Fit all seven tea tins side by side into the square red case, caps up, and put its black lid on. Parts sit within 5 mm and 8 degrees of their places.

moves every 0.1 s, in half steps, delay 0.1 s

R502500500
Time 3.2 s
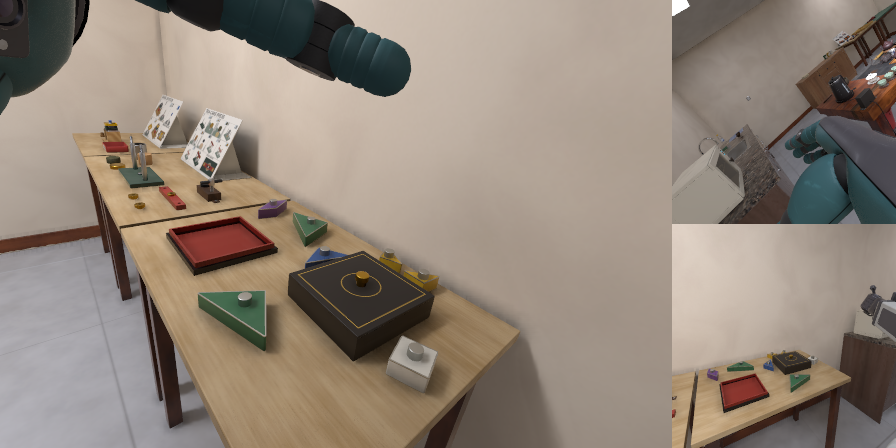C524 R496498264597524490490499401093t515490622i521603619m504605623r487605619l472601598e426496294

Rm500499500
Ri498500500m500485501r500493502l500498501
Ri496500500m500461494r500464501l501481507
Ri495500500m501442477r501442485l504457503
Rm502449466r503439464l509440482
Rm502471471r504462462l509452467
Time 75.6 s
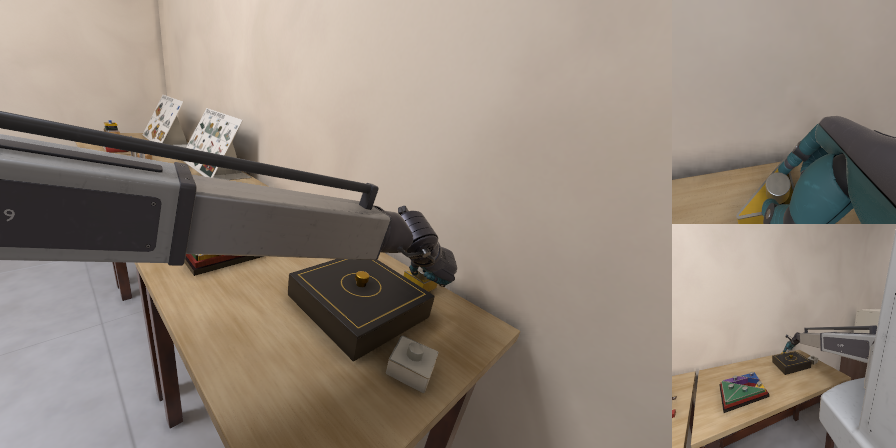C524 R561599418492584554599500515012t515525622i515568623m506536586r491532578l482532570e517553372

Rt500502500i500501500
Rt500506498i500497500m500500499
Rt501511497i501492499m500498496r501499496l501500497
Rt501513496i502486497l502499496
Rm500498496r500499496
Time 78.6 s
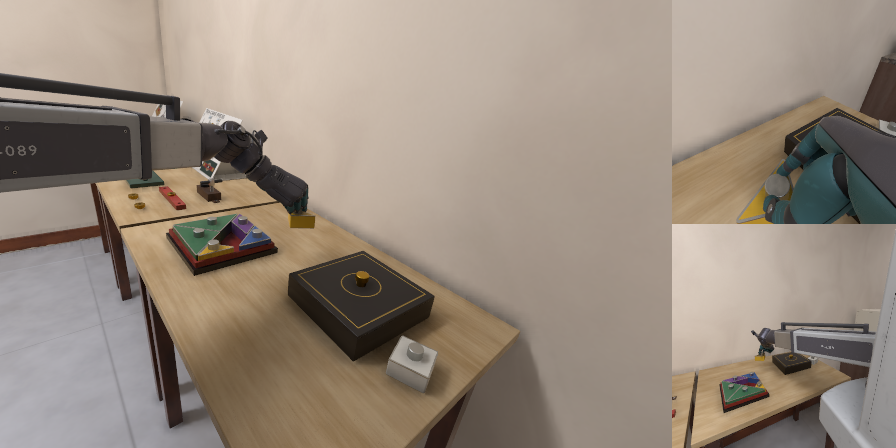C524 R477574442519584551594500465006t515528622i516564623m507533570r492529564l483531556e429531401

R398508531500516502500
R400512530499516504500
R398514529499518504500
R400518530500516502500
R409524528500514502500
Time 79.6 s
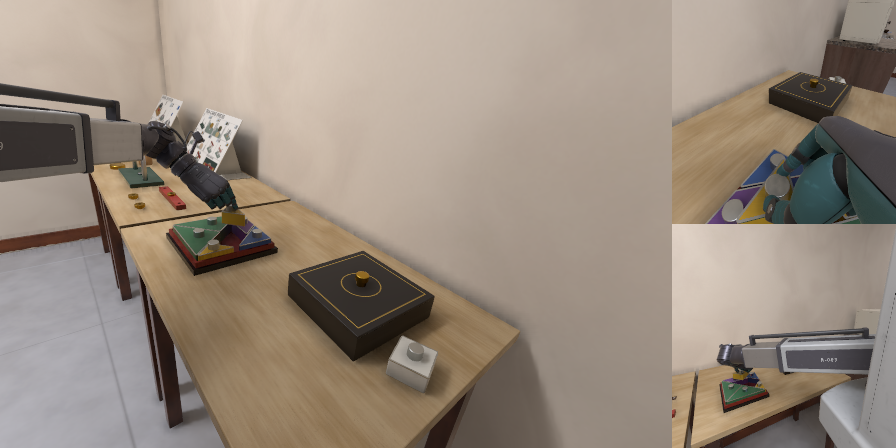C524 R433582454532583545581500441006t515528622i516564622m507533570r492529564l483531556e390537421

hold
R502504500
R502508500t503515495
R502510500
R502510499
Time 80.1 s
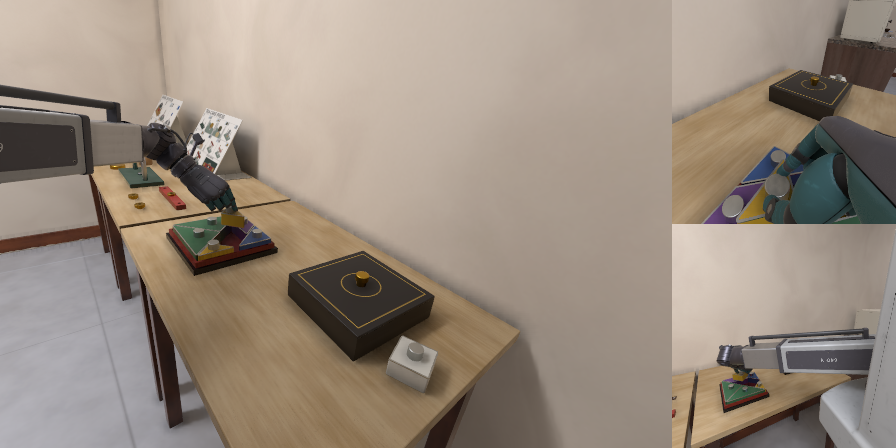C524 R432583454532584545581501442006t516528622i516564622m507533570r492529564l483531556e390538421

R502510499
R504510501
R504510501
R502510499
R502510499
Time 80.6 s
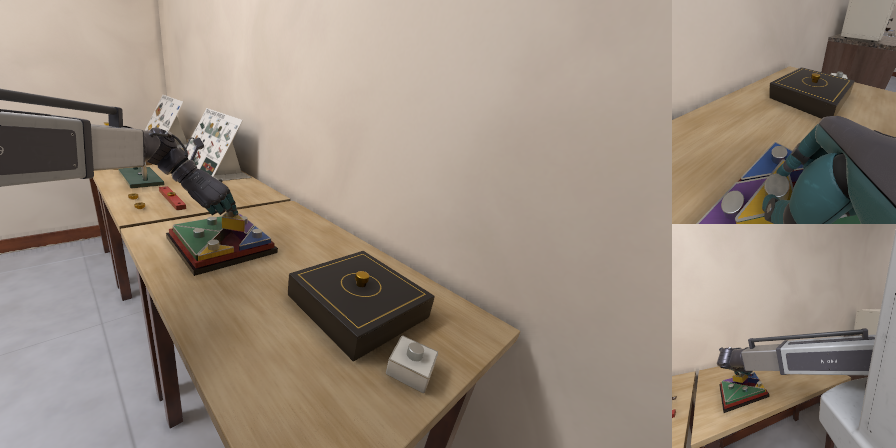C524 R433586455532584545581501442006t516528622i516564622m507533570r492529564l483531556e390541421

R502510499
R502510500
R502510500
R502510499
R502510499
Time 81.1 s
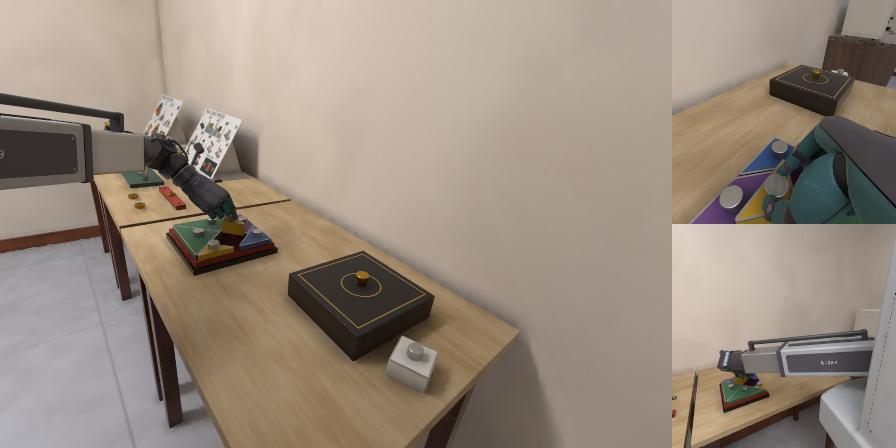C524 R433589455532584545581501442006t516528622i516564622m507533570r492529564l483531556e390543421

R502510499
R502510499
R502510499
R502510500
R502510500
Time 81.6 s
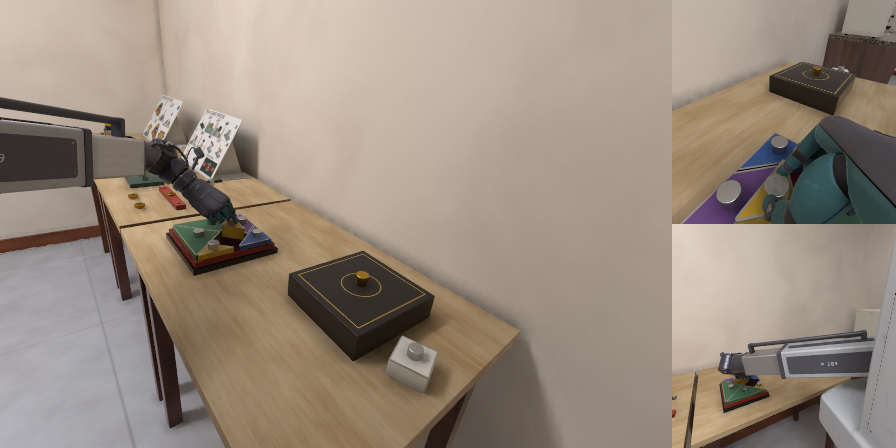C524 R433592455531584545581501442006t516528622i516564622m507533570r492529564l483531556e390546421

R502508500
R502508500
R502510500
R502510500
R504510501
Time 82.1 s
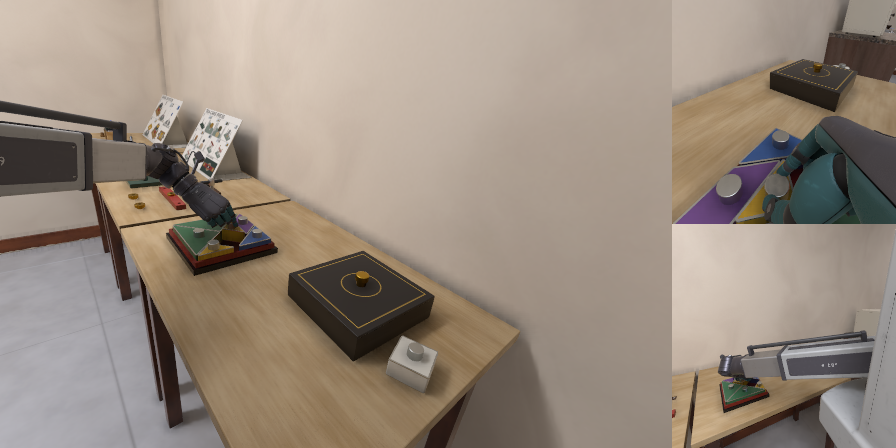C524 R432595455531584545581501442006t516528622i516564622m507533570r492529564l483531556e390548422

R504510501
R502510500
R502508499
hold
hold
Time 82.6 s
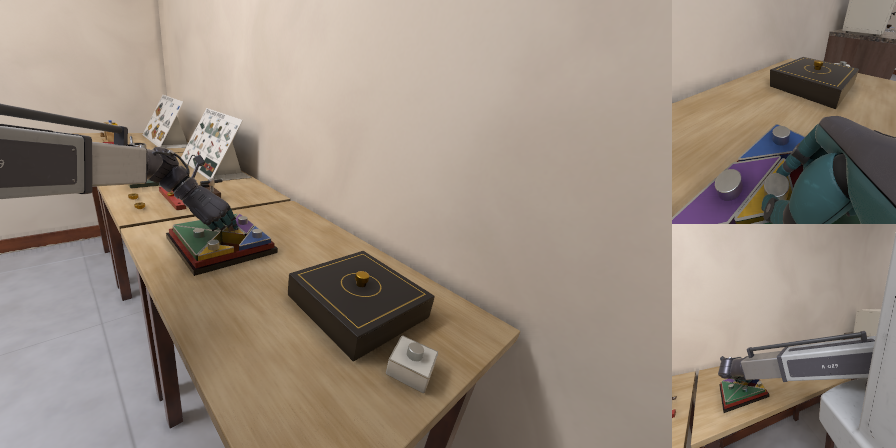C524 R433597455532584545581501442006t517528622i516564622m507533570r492529564l483531556e390550422

R502500500
hold
Rt500515496i501488497
hold
hold
R502500499
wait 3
Rt500510497i501491498r500500499
Rt500502500i500498500r500500499
Rt500499500i500501500r499500500
Rr499500500
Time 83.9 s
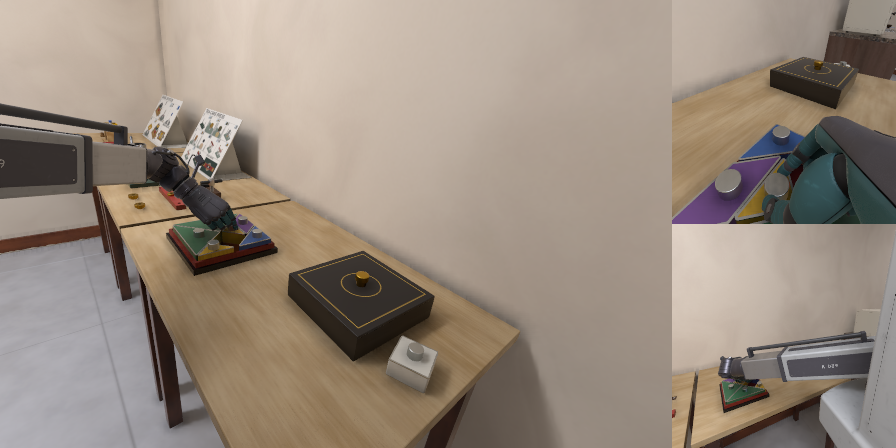C524 R432597455531584545581501442007t516527622i515565623m507533570r492529564l483531556e390550422

Rt500499500i500501500r500500499
Rr500500499
Rt500497500i500504500
Rt499494499i500506500m500500505r500500503l500500506
Rt499496499m500501506r500499506l500500505
Rt499498500i500504500m499502511r499502509l499501509
Rm499501505r499501506l500500505
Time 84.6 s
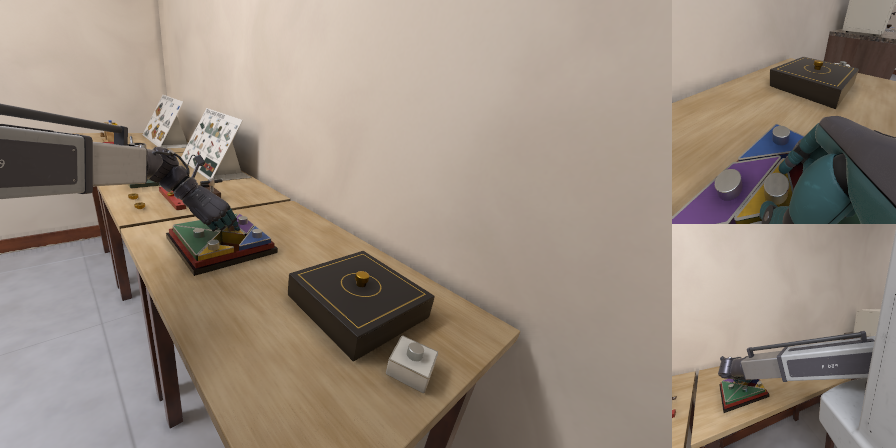C524 R432597455531584545581501442017t516521622i515571623m507533575r492528569l483531561e390550422

Rm499500507l500500506
R502494500m500501506r500501503l500500505
R504482499m500501505
R510470492t500498500i500502500r500501502
R532462471t500497500i500504500m500501502r500501502l500501502
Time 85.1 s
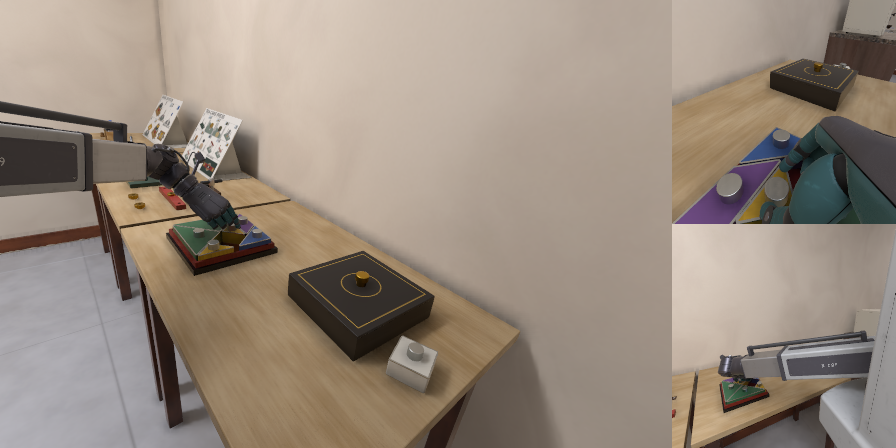C524 R433595455531584545581501442018t515521622i515573623m506535585r492530577l482531569e390549422

R553460449500504500500m500502502r500501501
R570470432500506500500m500501501
R575482425498506500500l500501501
R578490424498506500500
R578494422500506500500
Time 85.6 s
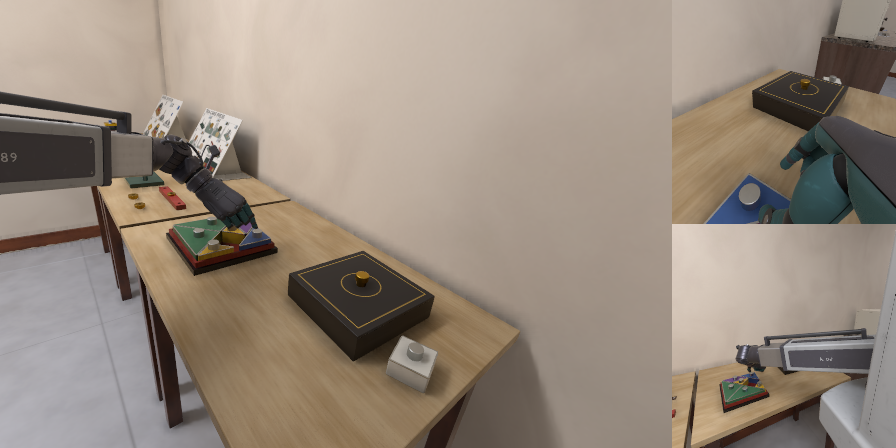C524 R449587439533584543579501439024t515518622i515577623m506536587r492531578l482532570e402541409

R579496420500506500500
R578498422498508500500
R580500422498508500500
R578502424498506500500
R578500422498506500500
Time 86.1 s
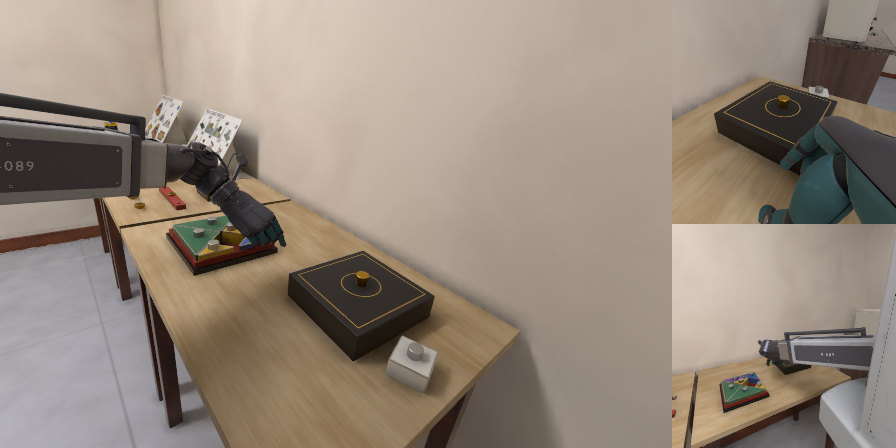C524 R468586419534585541576501435024t515518622i515577623m506536587r492531578l482532570e418540392

R581500420500508500500
R578500422500508500500
R578500422499506498500
R580502422499506498500
R580502422498508500500
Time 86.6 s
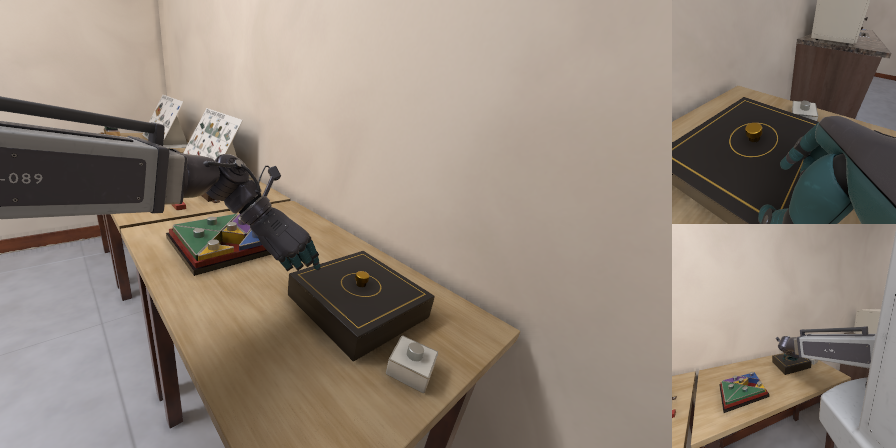C524 R491586396536585538572501431024t515518622i515577623m506536587r492532578l482532570e435539376

R578500422498508500500
R578500422498508500500
R581500420500506500500
R581502420500506500500
R580504422498508500500
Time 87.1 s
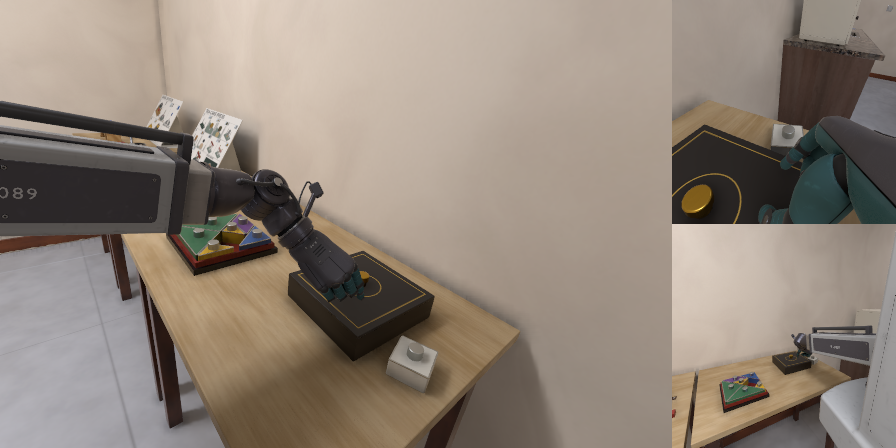C524 R513586374538585536568501427024t515518622i515577623m506536587r492532578l482532570e452539360

R580504424498508500500
R578508424499506498500
R570512430499506498500
R556518447498506500500
R539518466
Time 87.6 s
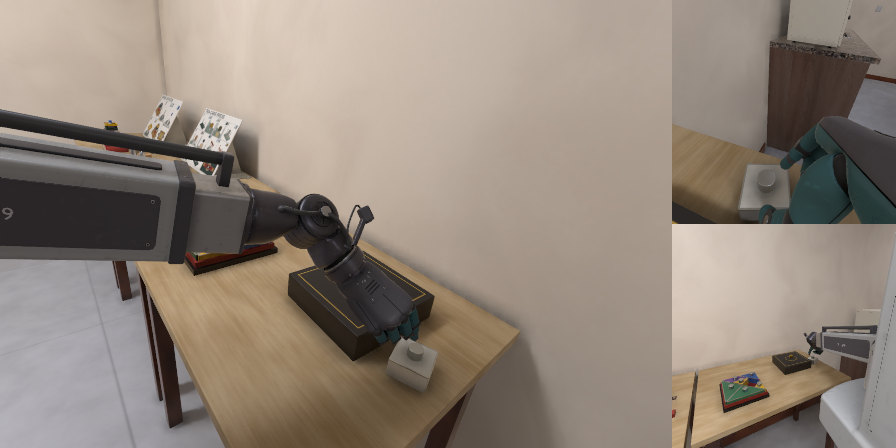C524 R532588354540586533564500423024t515518622i515577623m506536587r492532578l482532570e469541347

R518512484
R505504495
hold
hold
R511506507
R522514513
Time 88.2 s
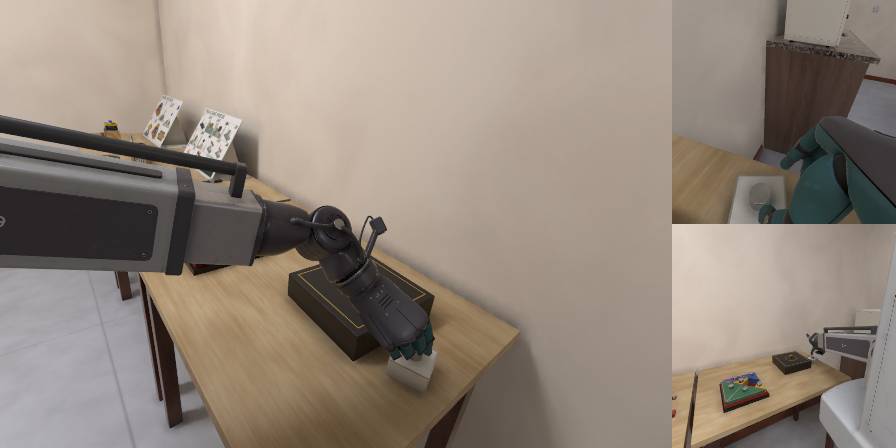C524 R536590351540586532563500422024t515518622i515577623m506536587r492532578l482532570e474543344

R523522516
R518526512
R511526507
R505524503t500502500i500499500
R502520500
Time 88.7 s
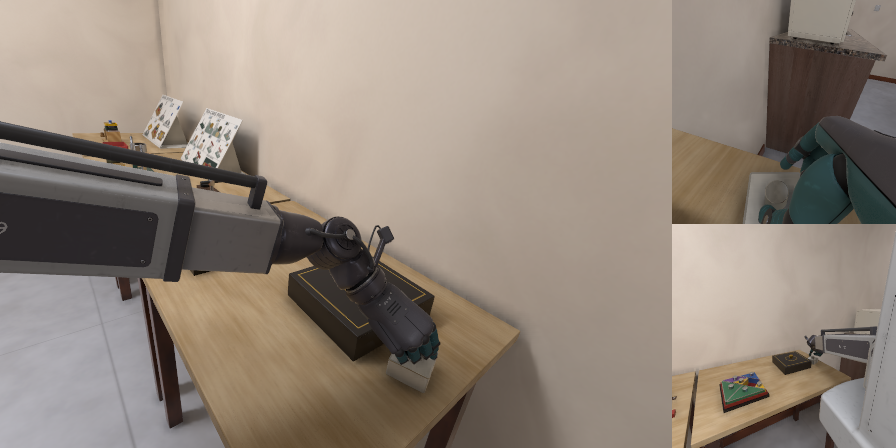C524 R540596354540586532563500422024t515518622i515577623m506536587r492532578l482532570e479548347

R500514500t500507499i500494500m500500499r500499498l501500499
Rt500501500i500499500m500501500r500500499l501500500
R502502500t500502500i500497500m500500501
Ri500497500m500500501
Rt500504500i500494500
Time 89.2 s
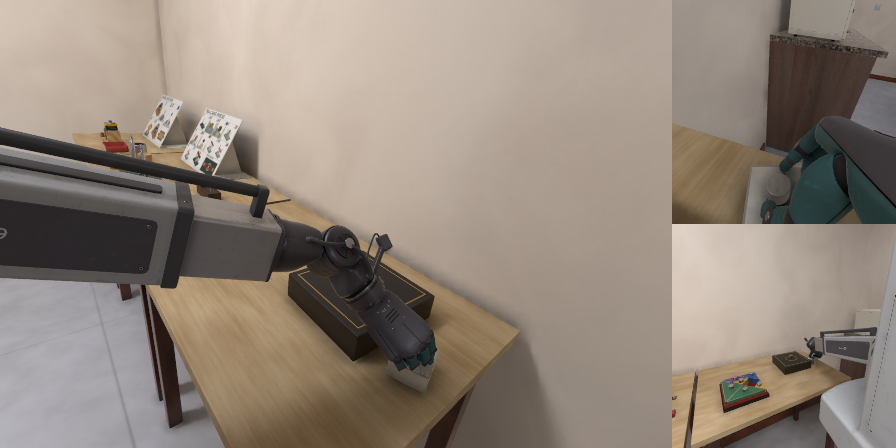C524 R540599354540586532563500422019t515522622i516574623m506537587r492531578l482532570e479551347

Rt500504500i500494500
Rt500505500i500494499
Rt500504500i500494499
Rt500504500
Rt500503499i499500500
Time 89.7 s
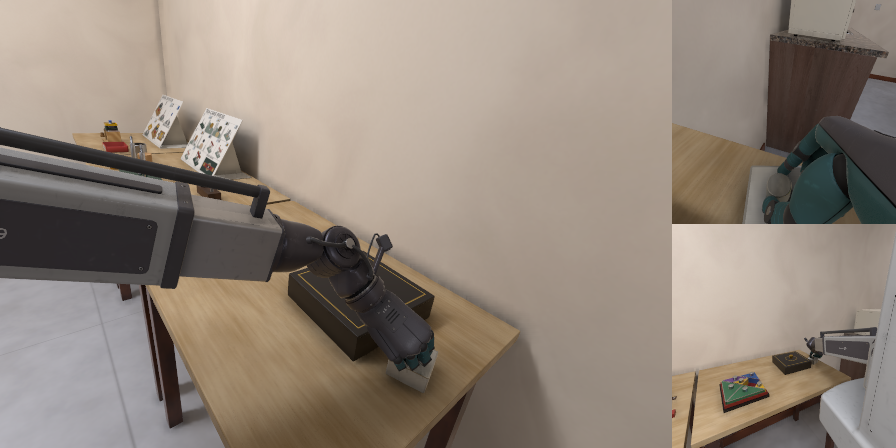C524 R540599354540586532563500422010t515527622i515566623m506536587r492532578l482532570e479551347

Rt500509497i501493499m500499497r500499497l501500498
Rt501516495i502486497m500498496r500499496l501499496
Rt502516494i503483496m500498496r500499496l502499496
Rt502517494i503482495m500498496r500499496l502499496
Rm500498496r500499496l502500496
Ri502483496m500498496r500499496l501499496
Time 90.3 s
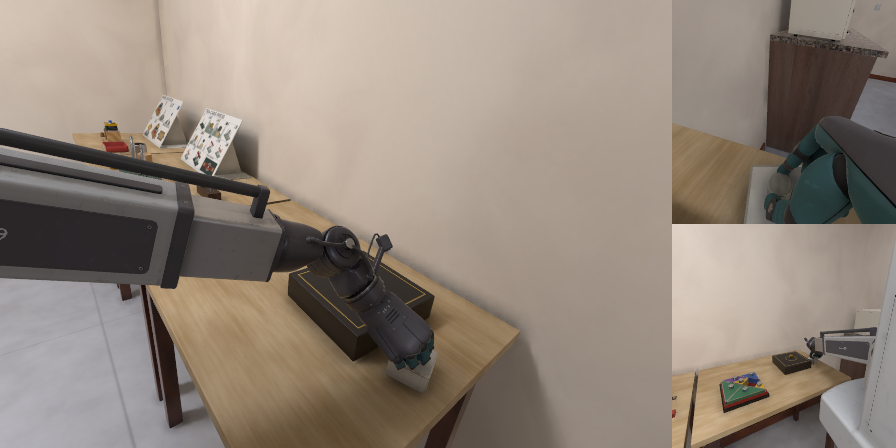C524 R540599354540586532563500422005t515529621i516565623m506534583r492530574l483531565e479551347

Rm500499496r500499496l501499496
Rm500499496r500499496l500500497
R500498498m500499496r500499496
R500486498m500499496r500499496l500500498
R500468500m500499496r500500496l500500498
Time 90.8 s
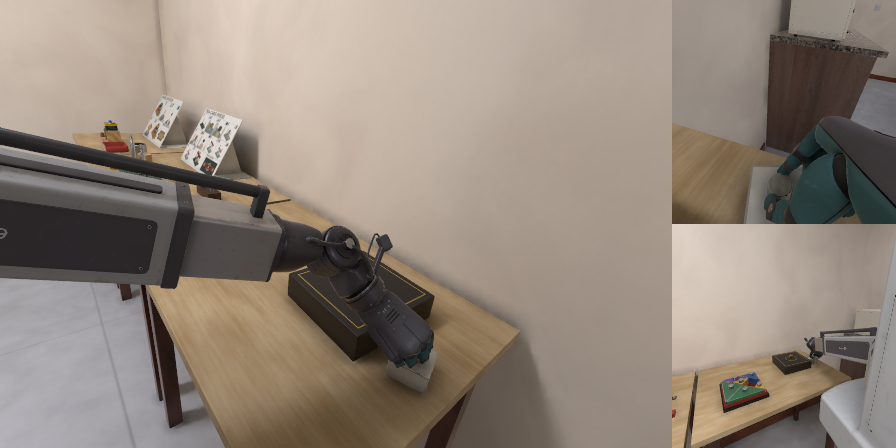C524 R540599354540586532563500422004t515529621i515565623m507532577r492529569l484530559e479551347

R500444502
R494424507m500500497r500500497l500501499
R476420523500498500500
R457428541500494500500
R444446555500492500500m500501498r500500498
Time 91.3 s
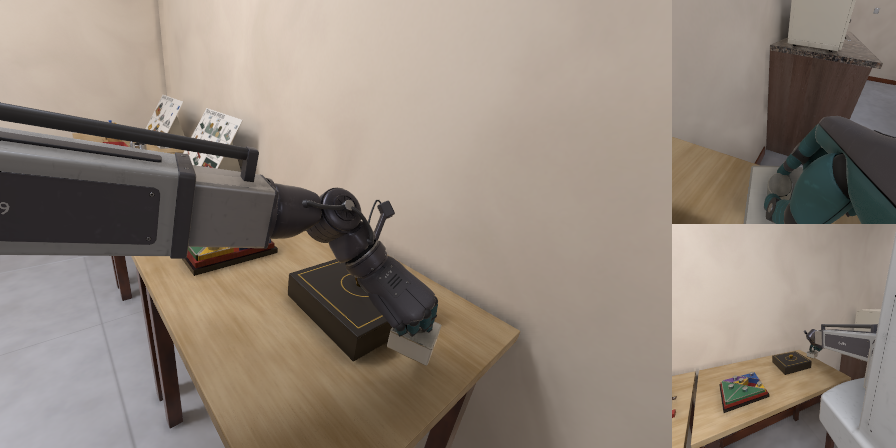C524 R537583356540586532563500422004t515529621i515565623m507532572r492528565l483531557e476537349

R435462565502492500500
R428474569502490500500
R426484569500490500500
R426492569500490500500
R426498569502490500500
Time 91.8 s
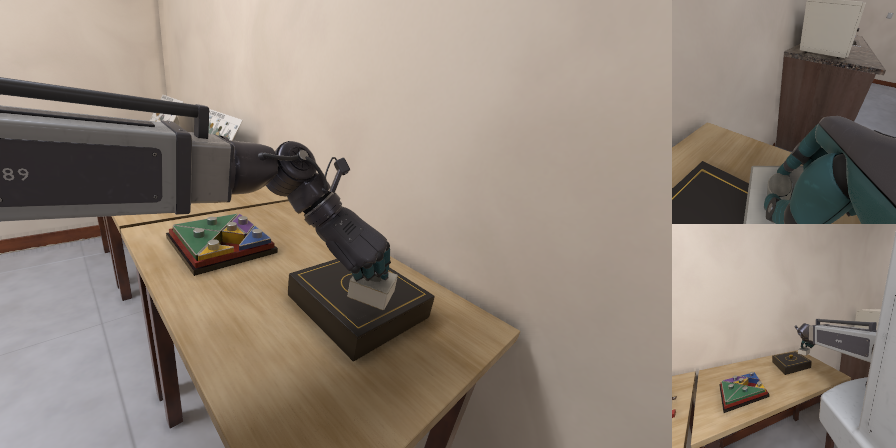C524 R519572374538586535569500428005t515529621i515565623m507533570r492528564l483531556e459529359

R426500569502490500500
R424502568501490502500
R424502568500488502500
R425502566500488502500
R422502568501490502500
